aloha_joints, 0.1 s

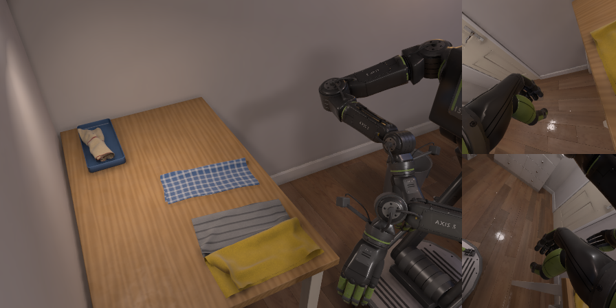R joints 70 24 -90 115 57 -56 21, 347 68 864, 0 -1 -100, 27 96 0, 27, tips 15 26 124, 21 68 125, 4 68 125, -12 68 121, -27 70 110. L joints 65 25 -71 78 31 -82 76, 622 164 857, 0 -1 -100, -90 -44 0, 27, tips 15 -26 124, 21 -67 125, 4 -68 125, -12 -68 121, -27 -70 109. Torso joints 410. Base. Camera 1079 538 1672, -32 -73 -60, -90 42 -4
[1.135, 0.444, -1.237, 1.356, 0.541, -1.429, 1.326, 0.28, 0.015, -0.026, 0.124, 0.021, -0.067, 0.125, 0.004, -0.068, 0.125, -0.012, -0.068, 0.121, -0.027, -0.070, 0.109, 1.216, 0.416, -1.572, 2.014, 0.997, -0.971, 0.363, 0.28, 0.015, 0.026, 0.124, 0.021, 0.068, 0.125, 0.004, 0.068, 0.125, -0.012, 0.068, 0.121, -0.027, 0.070, 0.110, 0.410, 0.000, 0.000, 0.000]

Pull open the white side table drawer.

[1.135, 0.444, -1.238, 1.357, 0.543, -1.425, 1.320, 0.34, 0.015, -0.019, 0.124, 0.021, -0.075, 0.125, 0.004, -0.076, 0.125, -0.012, -0.075, 0.121, -0.027, -0.077, 0.109, 1.211, 0.433, -1.570, 2.030, 0.982, -0.972, 0.377, 0.32, 0.015, 0.023, 0.124, 0.021, 0.071, 0.125, 0.004, 0.071, 0.125, -0.012, 0.071, 0.121, -0.027, 0.073, 0.110, 0.410, 0.000, 0.000, 0.000]
